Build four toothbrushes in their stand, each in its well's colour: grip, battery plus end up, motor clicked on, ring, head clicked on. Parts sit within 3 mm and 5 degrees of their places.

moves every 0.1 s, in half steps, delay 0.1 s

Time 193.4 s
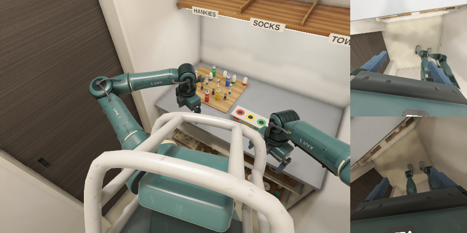C550 R566666336500600501555501416110e577582267 L500661390501600500555500417110e426611380

hold
B500500502
B501501507
B503502515
B504502523
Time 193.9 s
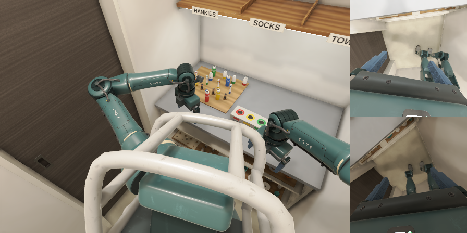C550 R565665338500600501557501418110e577582269 L498661391501600500557500418110e423611379

B505503531
B506504538
B507505544
B508506550
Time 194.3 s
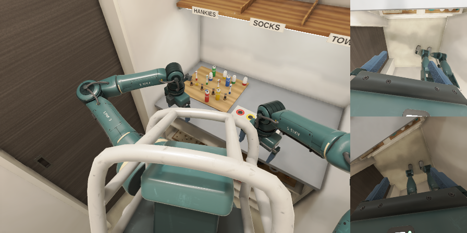C550 R558666348500600501565501424110e577582281 L485661394501600500565500424110e413611374

B509506557
B509507562
B510507567
B511508572
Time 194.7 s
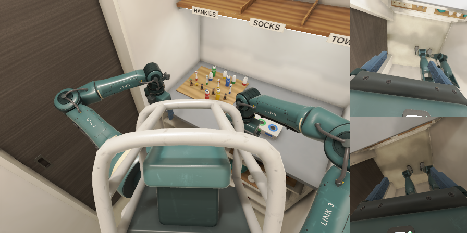C550 R543666363500600501578501437110e574582301 L463661395501600500578499437110e395611362

B512509576
B512509579
B512509581
B513509583
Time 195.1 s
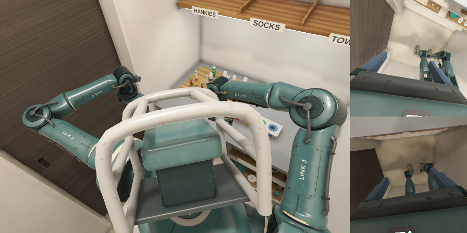C550 R517666381500600500592500460110e565582326 L432661390501600501592499460110e377611343

B513510585
B513510585
B513510585
B513509584
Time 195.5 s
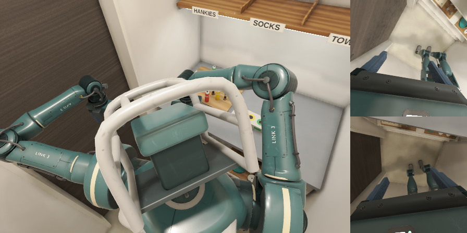C550 R488666390500600500599500484110e549582349 L404661378501600501599499485110e362611319

B513509583
B512509580
B512509577
B511508573
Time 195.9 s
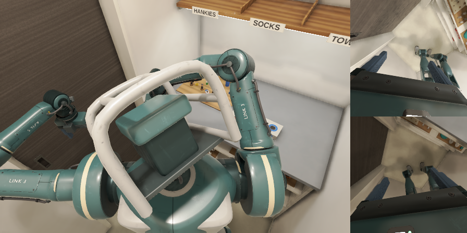C550 R464666392500600500600500505110e529582367 L384661363501600501600499506110e355611293

B511508569
B510507564
B509507559
B508506554
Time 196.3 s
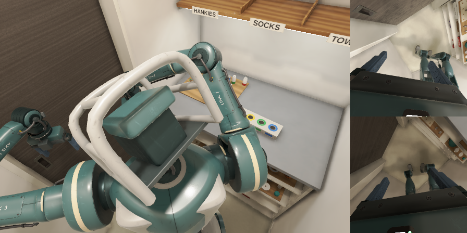C550 R439666389500600500596500526110e510582377 L367661343500600501596499527110e353611271

B507505547
B506504540
B505504533
B505503526
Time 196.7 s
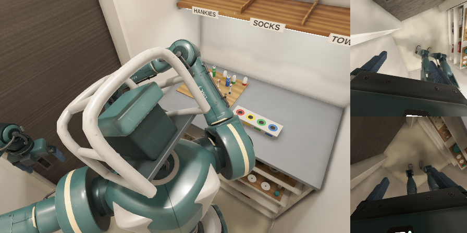C550 R427666386499600500593500536110e497582382 L360661332500600501593499537110e355611257

B503502519
B502501511
hold
hold
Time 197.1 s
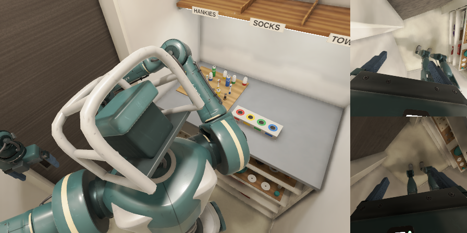C550 R423666384499600500592500540110e492582383 L358661328500600501592499540110e355611253

hold
R500506500e500506500 L500506500e500506500
R500522500e500522500 L500522500e500522500
R500538500e500538500 L500538500e500536500
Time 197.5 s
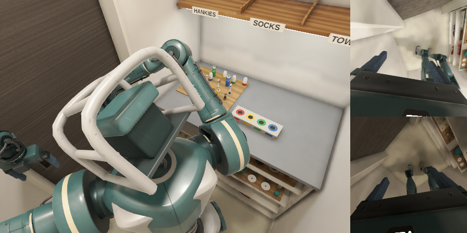C550 R423669384499600500592501540110e493584383 L358665329500600501592499540110e355613253

R500548500e498546500 L500548500e500544500
R500548500e498546500 L500548500e500544500
R500542500e500544500 L500542500e500544500
R500528500e502534500 L500528500e500536500
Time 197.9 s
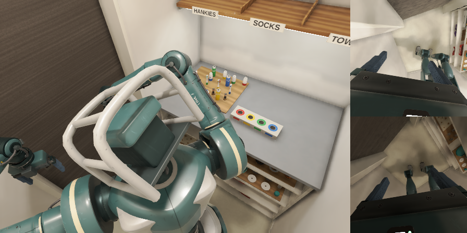C550 R423679384499600500592500540110e492594383 L358674329500600501592500540110e355622253

hold
hold
hold
hold
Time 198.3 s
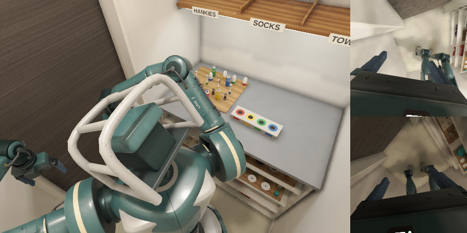C550 R423679384499600500592501540110e493596383 L358675329500600501592500540110e355624253

hold
hold
R498500496498500502500
R496500490494498508500
R492500484490494518500
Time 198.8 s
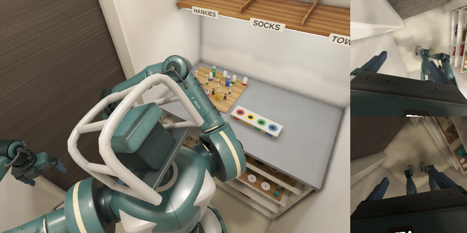C550 R422679383497600498591503540110e494596384 L358675329500600501592499540110e355624253

R488494476484492526500 L500500500
R486486468480492534500
R484476464478492542500e566522546
R482460458476492550500e578528550
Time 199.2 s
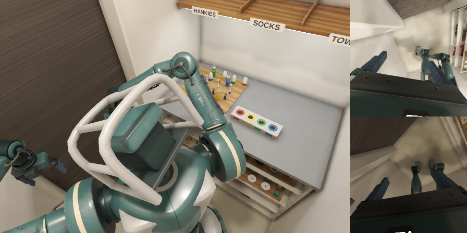C550 R420677378478597487586526543110e504599392 L358675329500600501592499540110e355624253

R486444456476492556500e586534548
R492426458476494562500
R498408460476496566500
R508396466480498566500
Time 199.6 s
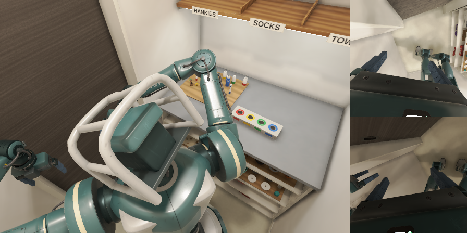C550 R418661368437570468559571538110e524606401 L358675329500600501592499540110e355624253

R522390472482500566500
R532388478484502564500
R540392484488504560500
R546402488492504554500
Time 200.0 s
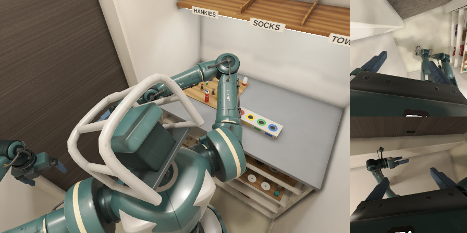C550 R424637363412530463520594529110e545615403 L358675329500600501592499540110e355624253

R546416490494504546500
R542432492496504536500
R534452492496504528500
R524470494498502518500
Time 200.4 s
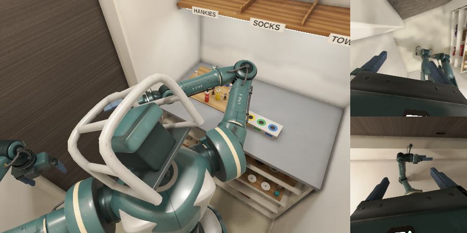C550 R433622361406503466494597525110e557621401 L358675329500600501592499540110e355624253

R512486498500500508500
hold
hold
hold
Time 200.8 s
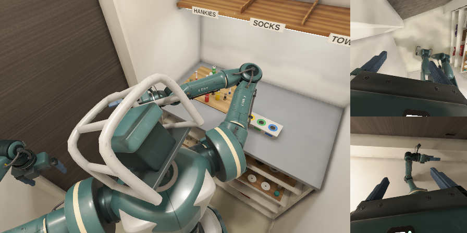C550 R435620361406500466490596525110e559623401 L358675329500600501592499540110e355624253

hold
R500498500498500502500
R500486502498500506500
R502468502500502514500
R504444504500504524500
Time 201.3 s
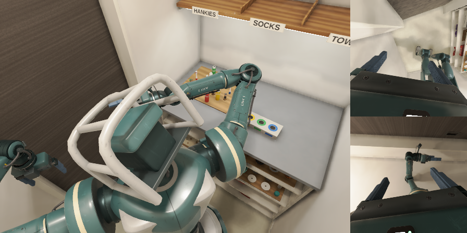C550 R435617361406495467486596525110e559624401 L358675329500600501592500540110e355624253

R512420502498504536500e504504500
R524400502496502546500e504510500
R540382500496500554500e506512500
R560368494496496562500e506514500
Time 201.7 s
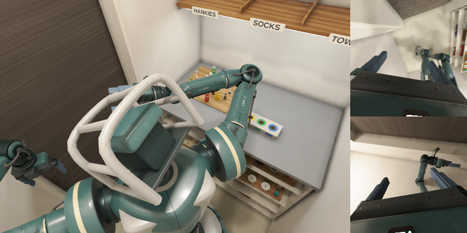C550 R440596362412465468457587523110e560625401 L358675329500600501592500540110e355624253

R586362486498492570500e506516500
R612364479498488576500e508516500
R640374471502482580500e510520500
R664392463506474584500e510518500
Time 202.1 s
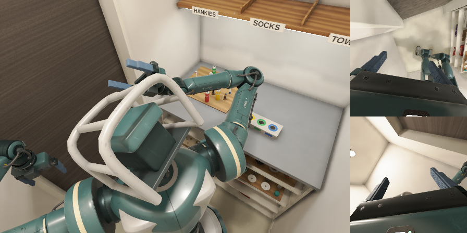C550 R463568357446425462416552517110e562628401 L358675329500600501592499540110e355624253

R680420457512468584500
R690452455518466582500
R692484455522464578500
R684514457528462574500
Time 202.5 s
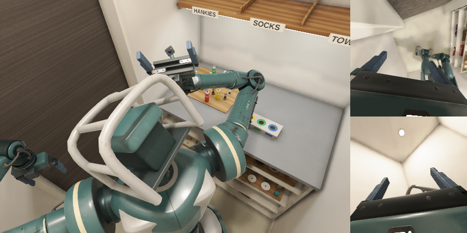C550 R497556349498415448400502500110e564632400 L358675329500600501592499540110e355624253

R668540461534462568500
R648558469538466560500
R626570477538470552500
R602574484536474544500
